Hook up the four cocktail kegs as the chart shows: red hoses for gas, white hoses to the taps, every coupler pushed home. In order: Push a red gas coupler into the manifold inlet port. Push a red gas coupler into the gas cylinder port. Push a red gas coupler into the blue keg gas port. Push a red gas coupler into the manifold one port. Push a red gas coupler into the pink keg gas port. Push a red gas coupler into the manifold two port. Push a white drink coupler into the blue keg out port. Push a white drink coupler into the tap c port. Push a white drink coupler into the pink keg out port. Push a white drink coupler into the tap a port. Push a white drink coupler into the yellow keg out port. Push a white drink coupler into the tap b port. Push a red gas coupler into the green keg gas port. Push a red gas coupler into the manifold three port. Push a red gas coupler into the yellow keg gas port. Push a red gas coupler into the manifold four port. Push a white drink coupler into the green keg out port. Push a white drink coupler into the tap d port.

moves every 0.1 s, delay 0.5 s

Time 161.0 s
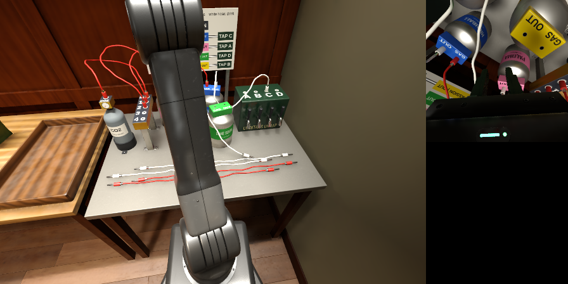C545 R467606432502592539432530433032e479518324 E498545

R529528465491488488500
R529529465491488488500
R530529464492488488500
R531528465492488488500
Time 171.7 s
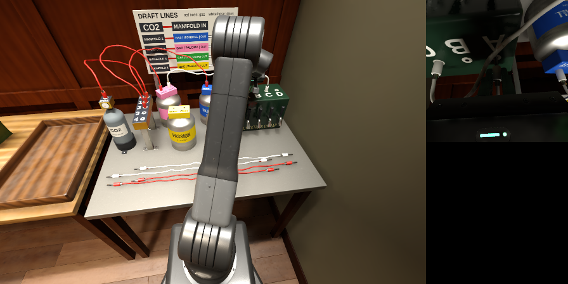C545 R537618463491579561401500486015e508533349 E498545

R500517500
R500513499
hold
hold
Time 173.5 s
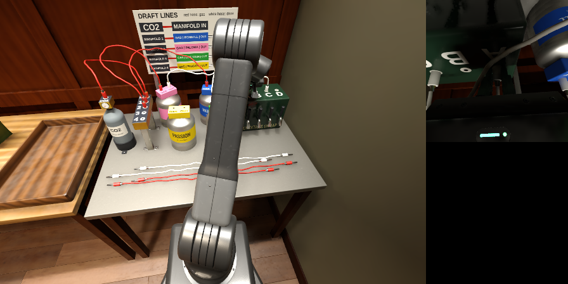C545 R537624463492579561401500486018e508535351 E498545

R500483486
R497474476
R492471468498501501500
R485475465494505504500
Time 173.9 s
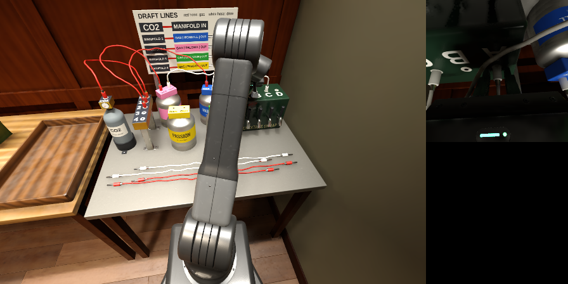C545 R537623463492579561401500486026e508535351 E498545

R477484467491509507500
R470492469489511509500
R464496469488511509495
R462499468488511509500
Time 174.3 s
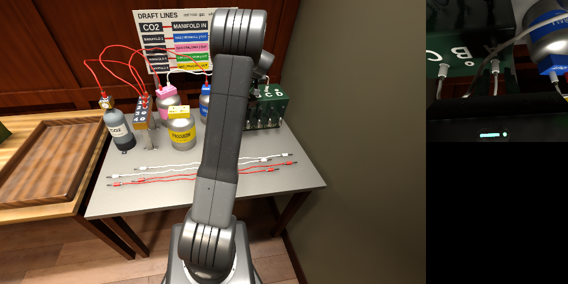C545 R535614454491579561401499487026e506527341 E498545

R460502468488511509500
R458504469488510510500
R456506469489510510500
R456508469489510509500
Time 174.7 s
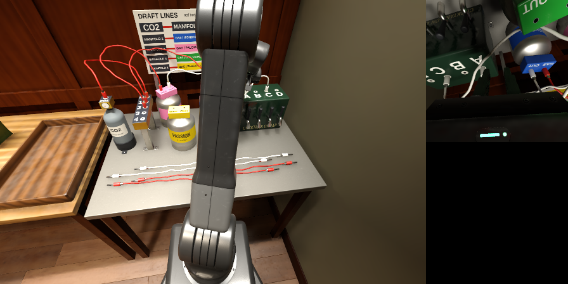C545 R523609440490586549401486503026e500520331 E498545

R456510470488510509500
R456512471488511509500
R457513470489511510500
R457513470489510510500
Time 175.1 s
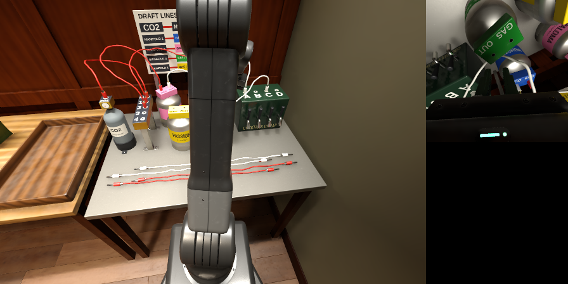C545 R505611426484592536406475523021e494517323 E498545

R457515471489510509500
R457517473489511509500
R458518473488511510500
R458519473488510510500
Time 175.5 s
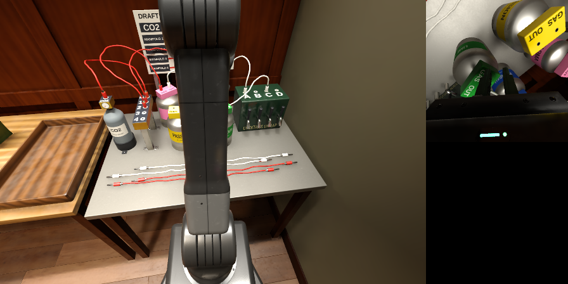C545 R486616413476594523416468543021e490515319 E498545

R458520473489510510500
R458521474489511509500
R458522475489511509500
R458522475489510510500
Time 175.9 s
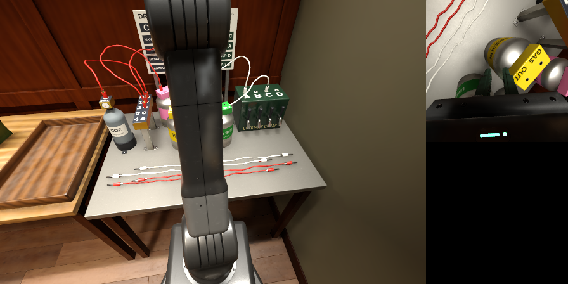C545 R467624401466593511429467562021e486515318 E498545

R459522475489510510500
R459522475489511510500
R459522476489511510500
R460522477489510510500
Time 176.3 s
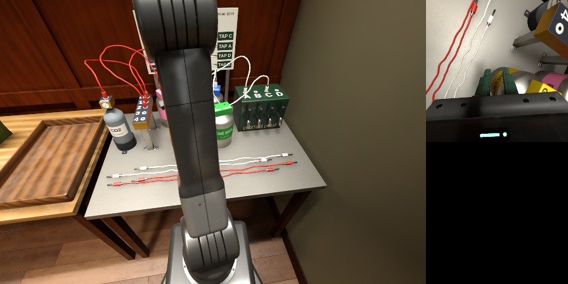C545 R448633390455589502445470578021e481516321 E498545

R460522478489510509500
R461522479489511509500
R462522480489511510500
R464522483489511510500
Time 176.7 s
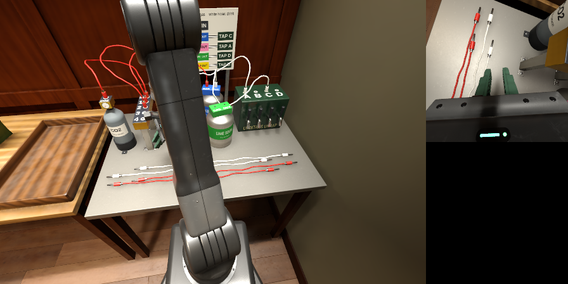C545 R429643379442582496463478590021e474520326 E498545

R466523486490510509500
R469523489494507506500
R473520493498503503500
R484512497
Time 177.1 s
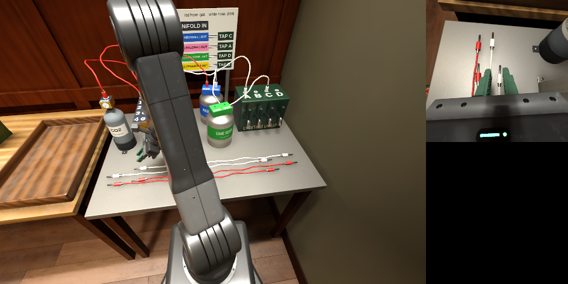C545 R412653369431572493481491598021e466526334 E498545

R496504499500500501500
hold
hold
hold
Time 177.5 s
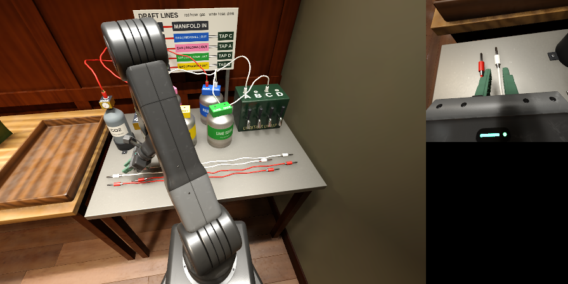C545 R399662364425565494491500600021e458533341 E498545

hold
hold
R502499500
hold
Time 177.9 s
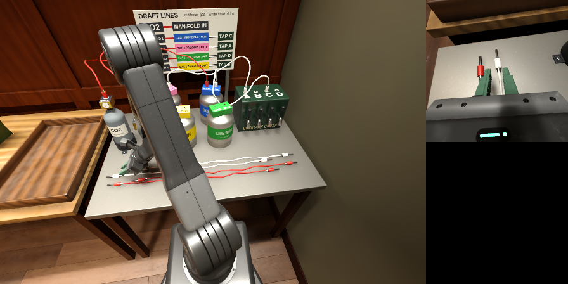C545 R397665364424565494492500600021e455536343 E498545

hold
R501499499
hold
R495503499500499500500
R485510499500497501500
R480514498500496501500
R483515498500497500500
R489512499
R493510498
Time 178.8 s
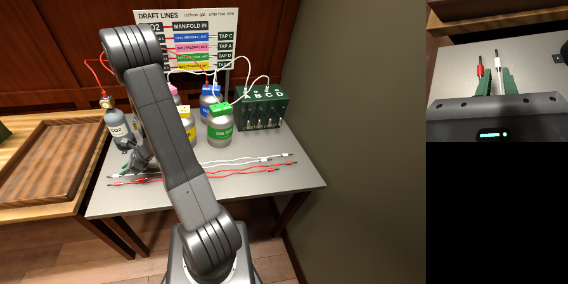C545 R397665364424565494492500600021e454537344 E498545

R496507499
hold
hold
R501499499500500500479
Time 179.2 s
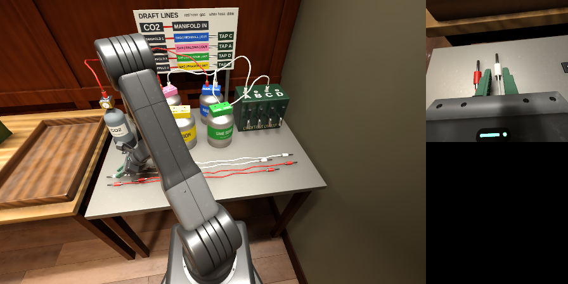C545 R389671364424564490487500599021e448543347 E498545

hold
hold
hold
hold
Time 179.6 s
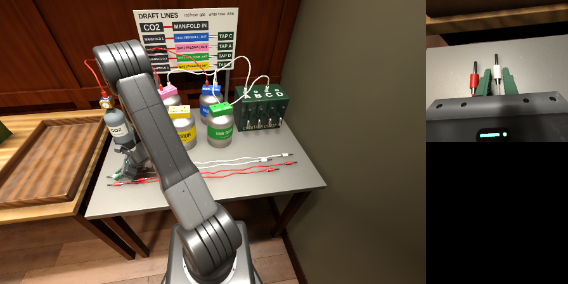C545 R387674364424564490487500599021e446545348 E498545

hold
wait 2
R502485499
R504469500
R508457500
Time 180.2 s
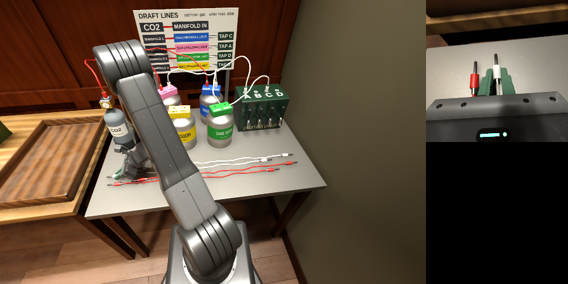C545 R387674364424564490487500599014e446545348 E498545

R511452501
R513449502501499499500
R515450503503498497500
R517450503503497496500
R519451503503497496500
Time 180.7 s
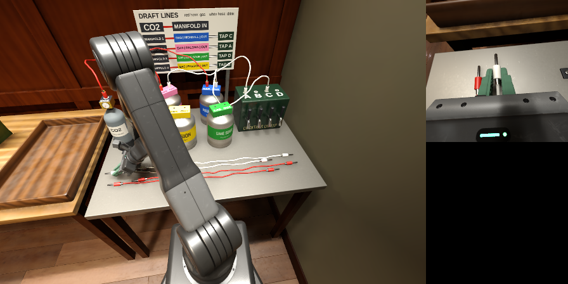C545 R389665364424564490487500599014e449540344 E498545

R520451505504497495500
R520452506504497495500
R521453506504496495500
R522453507505496494500
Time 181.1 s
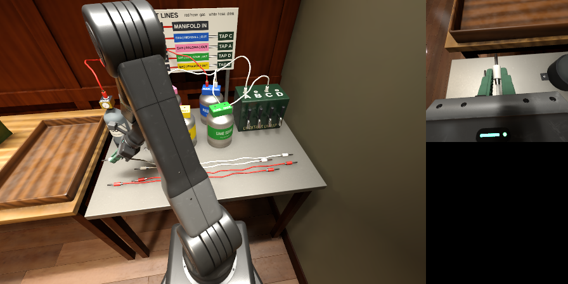C545 R395640365427567490484498599014e463522325 E498545

R524454509505496493500
R525456511506495492500
R527462516508494490500
R527469520509493489500
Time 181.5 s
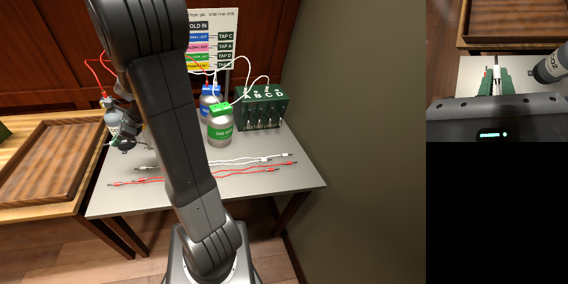C545 R404619368432573491479493598014e475514310 E498545

R525481522509492488500
R523490524510491487500
R522494524510491487500
R522495523510492487500
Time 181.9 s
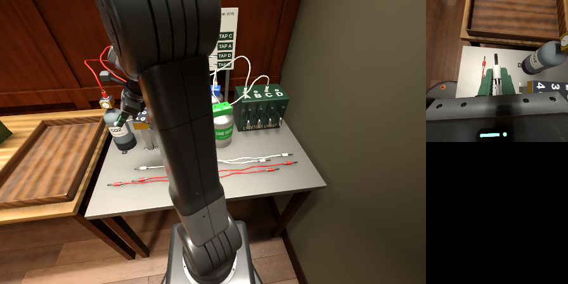C545 R416600373443582494471487595014e482511300 E498545

R523495523510492487500
R523494523511492487500
R523495523511492486500
R522496522510492486500
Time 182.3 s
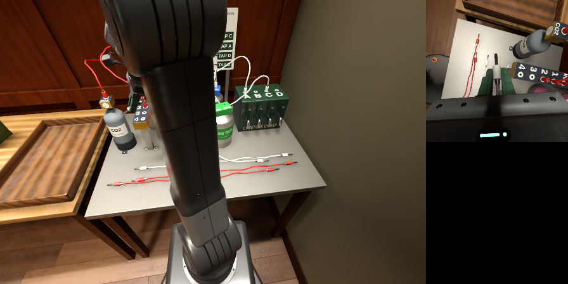C545 R426594384459591500456480588014e482511301 E498545

R521499522510492487500
R521500521510492487500
R521501521510492487500
R520502521511492487500
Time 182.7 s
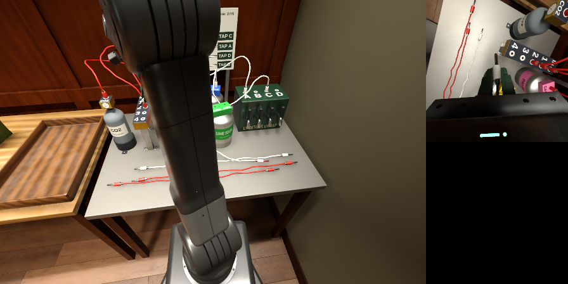C545 R437591394478597511442478578014e481512303 E498545

R519502520511492487500
R519502519510492487500
R519504518510492487500
R519505518511492487500
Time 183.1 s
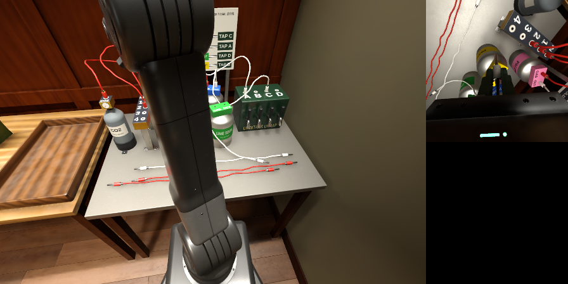C545 R446591404495597524428480567014e480512306 E498545

R518507516511492487500
R516510514510492487500
R513514512510492487500
R510518510510493488500
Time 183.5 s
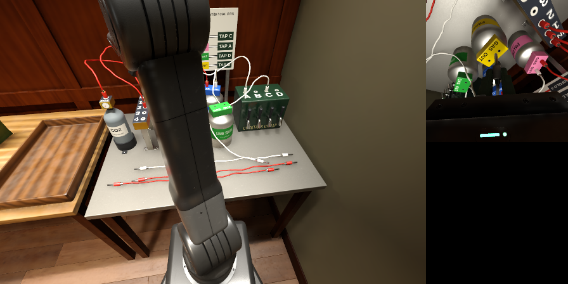C545 R453592412508593537418485556014e479513307 E498545

R507522506507495493500
R504523503
R502515500
R501505499500500500500
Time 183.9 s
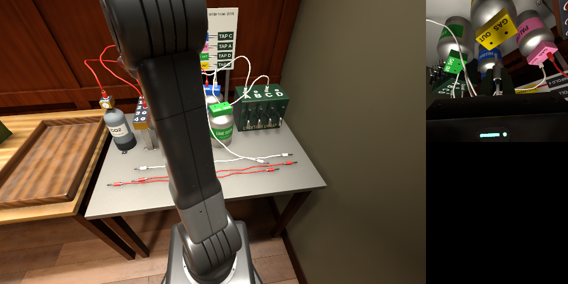C545 R461597420522581554409496542014e478513309 E498545

hold
hold
hold
hold
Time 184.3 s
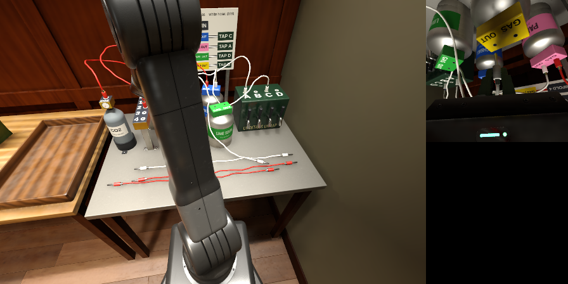C545 R463606422524577560407500538014e476515313 E498545

hold
R502505501
R502511502
R502511501
R501508500
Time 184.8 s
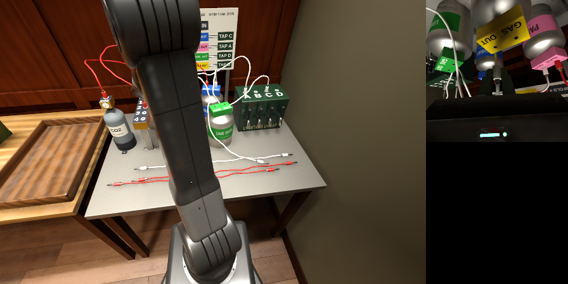C545 R463606422524577560407500538014e476515313 E498545

R501507499503500499500
R500507498504500498500
hold
R500501498501500500500
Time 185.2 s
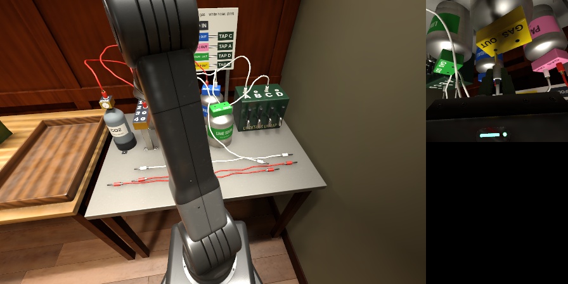C545 R463610422524577560407500538014e475516316 E498545

hold
R501500499
hold
hold
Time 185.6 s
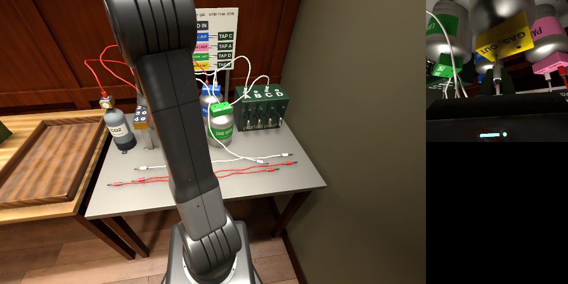C545 R463613422525574562407500537014e475516317 E498545

hold
hold
R501506499
R501513499
R501517499
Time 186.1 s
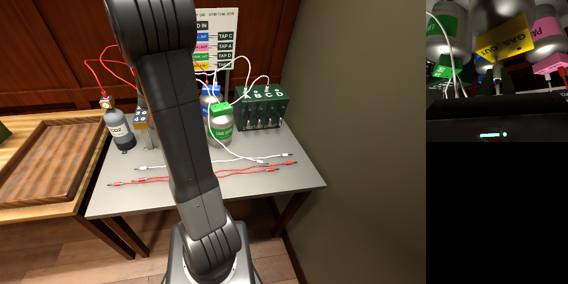C545 R463613422525574563407500538014e475516317 E498545

R501517500
R501519500
R501516500
R501513499
hold
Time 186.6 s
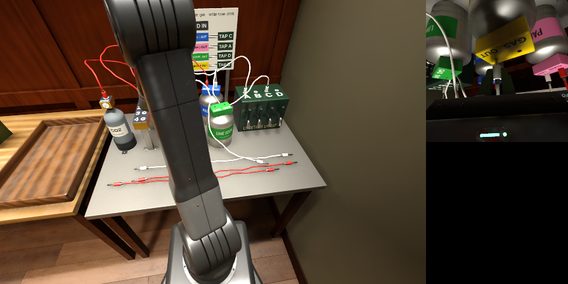C545 R463616422525573564407499537014e474517319 E498545

hold
hold
R501507500
R501503500
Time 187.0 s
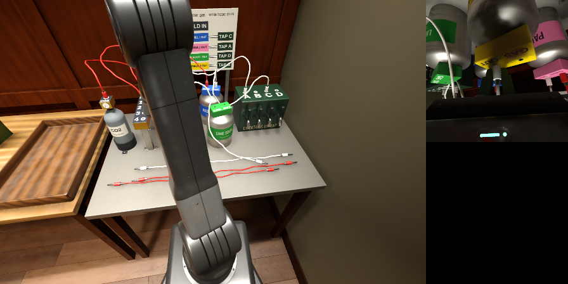C545 R463619423526572565407499537014e473518322 E498545

R501500500
R501498500
hold
R501498499
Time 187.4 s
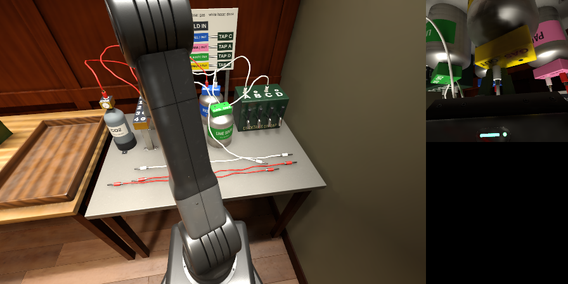C545 R463619422526572564407499537014e473518321 E498545

hold
hold
R501498499500500500512
hold
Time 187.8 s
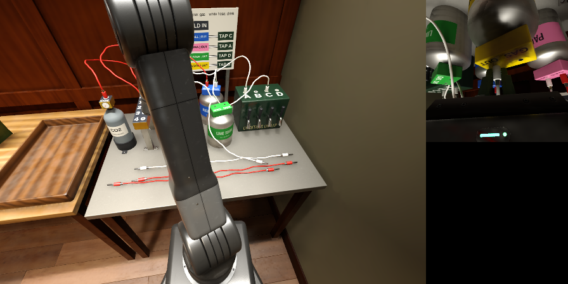C545 R463619422525574563407500538014e474517320 E498545

hold
hold
hold
hold
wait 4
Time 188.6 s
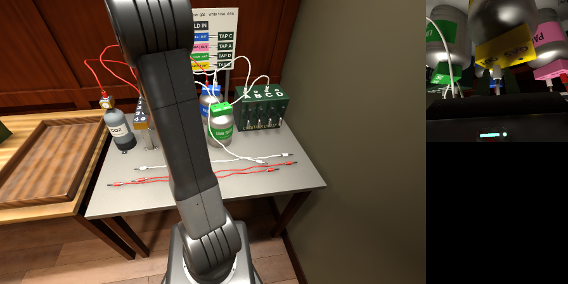C545 R463618422525574563407500537026e474517320 E498545

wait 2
R498493493
R496485486499499499500
R496478479496495497500
R497478476491490495500
R503484477489487494500
R510493480489487494500
R516502484489488494500
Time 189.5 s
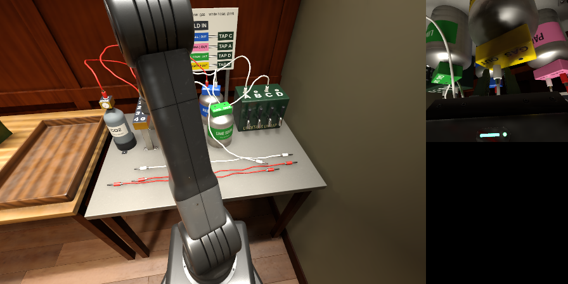C545 R463618421525574563407500537026e474517319 E498545

R520508487489488494494
R524513488488487494500
R526515489488487494500
R528517490489488493500
